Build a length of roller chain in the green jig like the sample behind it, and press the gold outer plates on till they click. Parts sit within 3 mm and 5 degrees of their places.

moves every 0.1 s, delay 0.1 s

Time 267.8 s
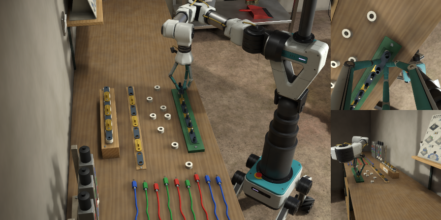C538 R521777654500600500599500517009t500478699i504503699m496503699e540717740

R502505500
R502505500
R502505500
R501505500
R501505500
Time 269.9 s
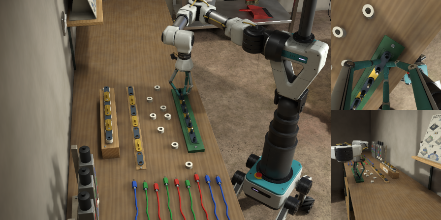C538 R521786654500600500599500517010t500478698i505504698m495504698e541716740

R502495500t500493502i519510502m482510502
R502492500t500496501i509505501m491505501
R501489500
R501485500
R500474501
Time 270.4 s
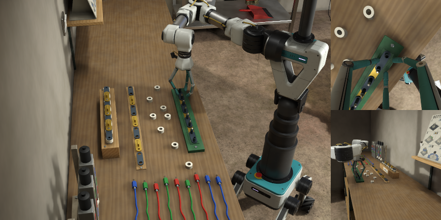C538 R521784654500600500599500517043t500472700i524514700m476514699e541716740

R496466503i499500500e499503499
R480472513e504504503
R462486524500501500500
R449501534
R444509537501502500500
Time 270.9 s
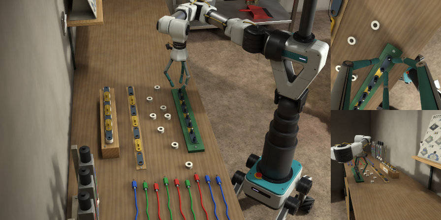C538 R514775658500600499599500516042t500473700i524514700m476514699e542717741

R445513536e507500505
R450514533e504501503
R460514527500501501500e503501502
R472512520e502502502
R485508512e501501501
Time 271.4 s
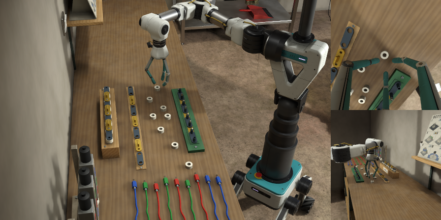C538 R492780672501600500599499515042t500472700i523514700m476514699e545717743

R493503505
hold
hold
hold
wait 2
R503508500t500503500i498498500m502499500
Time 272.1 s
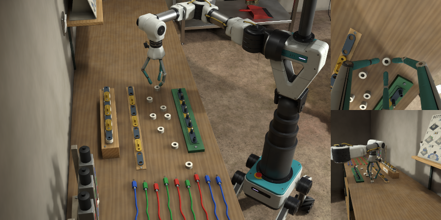C538 R489782674500600500599500515042t500472700i523514700m476514699e545717743

R504517500t500504499i495497499m504498499
R504521500t500508498i490494497m510494497
R502519500t500502500i498499500m502499500
R501513500t500499501i503501501m499501501
R501509500i505503502
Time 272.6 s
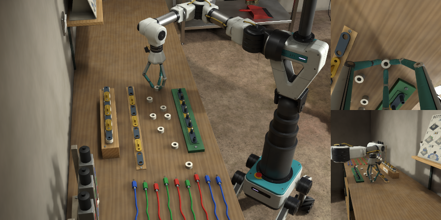C538 R490788674500600500599500515026t500479698i516509698m483510698e546716744

hold
Rt500499500
Rm499500500
R502499500
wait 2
Rt500505500i495497500m504498500
hold
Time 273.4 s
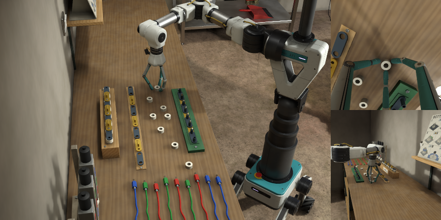C538 R490791674500600500599500515036t500476700i521512700m479512699e546716744

Rt500505500i495497500m504498500
Rt500505500i495497500m504498500
Rt500505500i495497500m504498500
Rt500501500i498499499m500499500
Rt500505498i493496497m506496498
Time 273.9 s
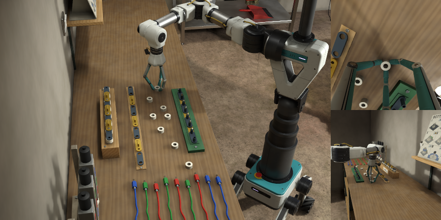C538 R490791674500600500599500515024t500482700i515509701m483510700e546716744

Rt500509497i488493495m511493496
Rt500512495i485491494m515492494
Rt500511496m514492495
R501497500i487490495
R501493500
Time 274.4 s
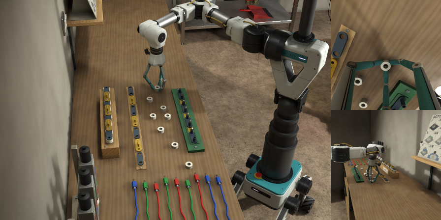C538 R490791674500600500599500514022t500483699i514509699m485510699e546716744

R506486498t500507498i491493496m509494497
R515478493
R529471484e502502501
R545467474i491493497e501502501
R558468467e497503497
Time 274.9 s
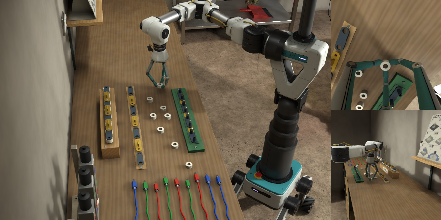C538 R493785672500600500599500514022t500482699i514509699m484509699e546716744

R564471463e493502495
R560481467t500509498i489492496m510493496
R547494474i487491496m511492496
R530503484t500511497i486491495m513492495
R516504492
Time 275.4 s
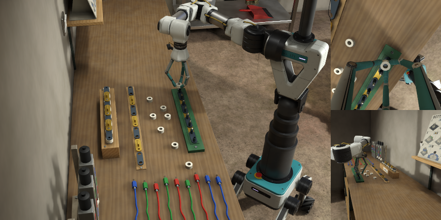C538 R516776659499600500599501515022t500482699i514508699m485509699e544717742

Ri487491495
hold
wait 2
R501499501
R499500503
R498500505
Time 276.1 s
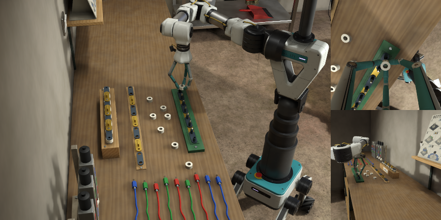C538 R520777657500600500599500514022t500482699i514508699m485509699e543717742

R498500506
R498500506
R498500506
R498500506
R499502504m512491496
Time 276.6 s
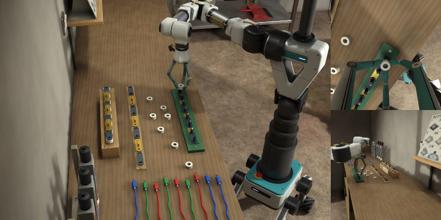C538 R519778659500600500599500515022t500482699i514508699m485509699e545716743

R500504502
R501506500
R501506500
R502506500
R501506500t500510497i489491495m511493495
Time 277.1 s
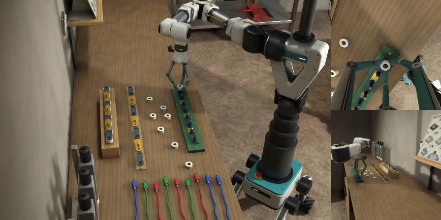C538 R518780660500600500599500515022t500482699i514508699m484509699e546716744

R501506500t500508498i492493497m508495497
R501506500
R502506500
R502506500m508494497
R502506500
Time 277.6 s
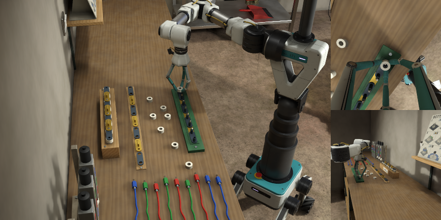C538 R518783660500600500599500515022t500482699i515508700m484509699e546716744

R501505500
R501503500
hold
hold
Rt500508498i493493497m507495498
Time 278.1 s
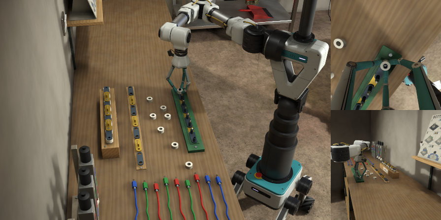C538 R518785660500600500599500515022t500482699i515508700m484509699e546716744

R502497500t500503499i497497499m503498499
R502495500t500499500i500501500m499500500
R502493500t500499500i501501500m499500500e501503500
R501490500t500498500i501501500m499501500e500504499
R501486500t500498500i502501500m498501500
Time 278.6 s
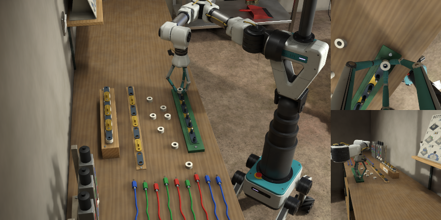C538 R518784660500600500599500515026t500480700i516509700m483509699e546716744

R498475499t500496500i503501500m497502500
R493468497t500494500i508504500m494504500
R475474493m495503500
R456488488
R441502485i501501500
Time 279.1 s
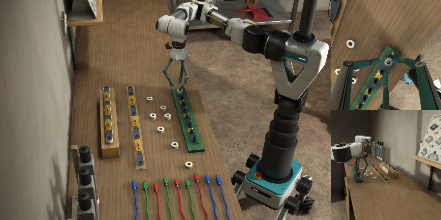C538 R513775658500600500599500514041t500473700i523513700m477513699e544716742

R436509483
R438512484500501501500
R444513485
R455513488
R468512491
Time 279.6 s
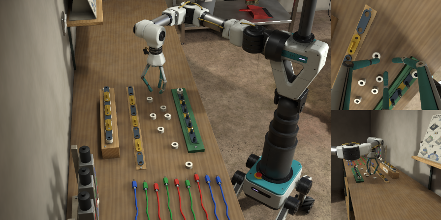C538 R488779652501600500599499514042t500473700i524514700m477513699e531716731

R482508495
hold
hold
hold
hold
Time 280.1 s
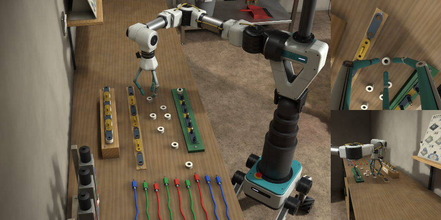C538 R481782650500600500599500514042t500473700i524514700m477513699e527717726

hold
R502508501t500503500i497499500m502499500
R502517501t500504499i495497498m504498499
R502521501t500508498i490494497m509495498
R501519500t500501500i498499500m501500500
R501513499t500498501i503501501
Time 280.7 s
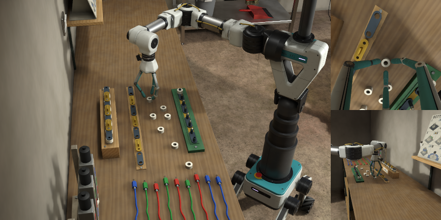C538 R481787650500600500599500514032t500477699i519511698m481511698e528717727

R501509500
hold
hold
R502499500
R502499500
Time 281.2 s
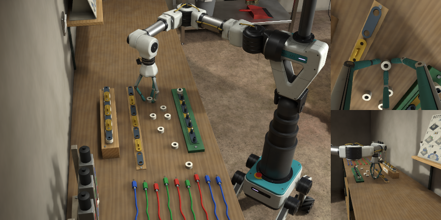C538 R481791650500600500599500514036t500476700i521512699m479512699e528717727

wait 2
Rt500505500i496498500m503498500
hold
Rt500505500
Rt500505500i496498500m503498500
Rt500505500i496498500m503498500
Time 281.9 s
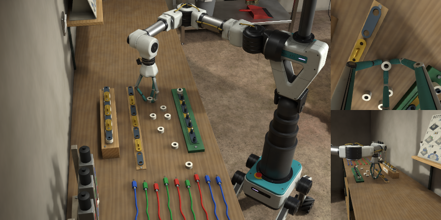C538 R481791650500600500599500514027t500481700i518510699m482511699e528717727

Rt500505500
Rt500503499i497498499m503498499
Rt500506497i492495497m509495497
Rt500510496i486491495m514492495
hold
R501497500i486492495
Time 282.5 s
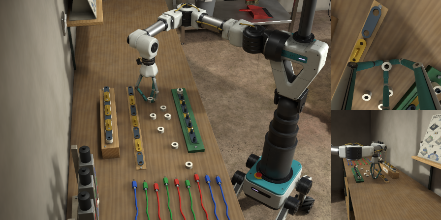C538 R481791650500600500599500514023t500484699i516509699m484510699e528717727

R501493500
R506487499
R514480498
R529474496e504502506
R546470493
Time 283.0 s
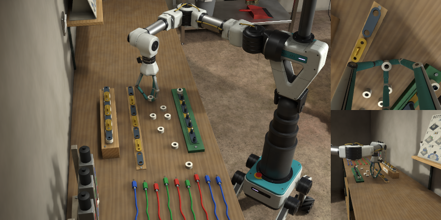C538 R482788650500600500599500514022t500484699i516509699m484510699e528717727

R559470491
R568472490501500500500
R570477490
R569482490
R560491492
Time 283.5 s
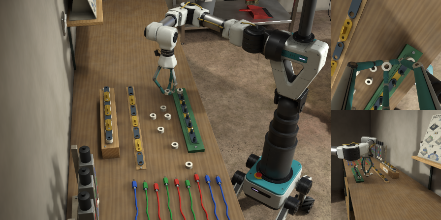C538 R502778647499600500599501514022t500484699i516509699m484510699e531717730

R544502494
R527508496
R513507498
R506503500
hold
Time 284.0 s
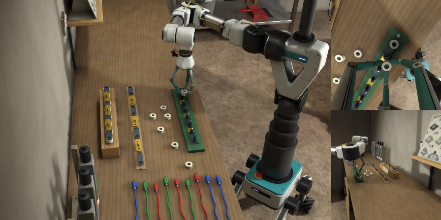C538 R522777644499600501599501514022t500484699i515509699m484510699e531716731

hold
hold
R501499500
R499499501i486494495m513492495
R498500503
R497500505
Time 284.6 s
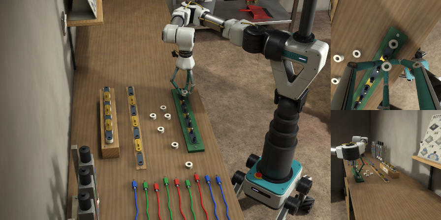C538 R522777644500600501599500514022t500484699i515509699m484510699e532716731

R497500506
R496500505
R496500505
R497501505
R499502503
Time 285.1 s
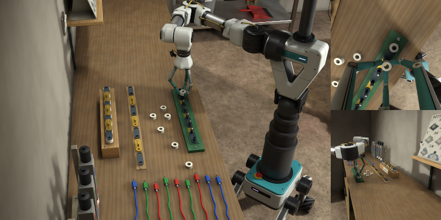C538 R520778646500600501599500514022t500484699i515509699m484509699e533716733

R500504502
R501505500i487492495m514493495e502504502
R501506500
R502506500
R501506500
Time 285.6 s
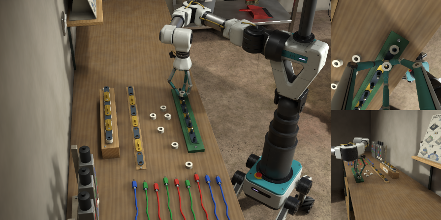C538 R519780647500600501599500514022t500484699i515509699m484510699e534717734

R501506500
R501506500
R502506500
R502505500
R502505500
